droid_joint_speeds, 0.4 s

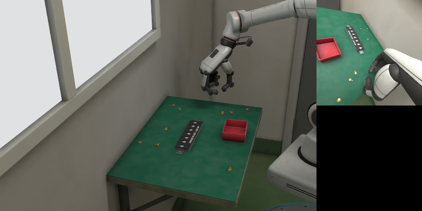R joints 8 -2 114 8 75 -96, 486 34 69, -18 -11 -98, 54 82 -19, 5, tips 24 46 154, 25 85 156, 9 61 104, -14 58 93, -31 56 84. Torso joints 317. Camera -288 1255 767, 60 -65 -46, -75 -66 -4

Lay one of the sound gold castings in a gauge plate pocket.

[0.20, -0.16, 0.37, 0.33, 0.08, -1.03, 1.00, 0.003, 0.024, -0.009, 0.005, -0.019, -0.010, 0.000, -0.001, -0.006, 0.000, 0.000, -0.007, 0.002, 0.000, -0.007, 0.000]
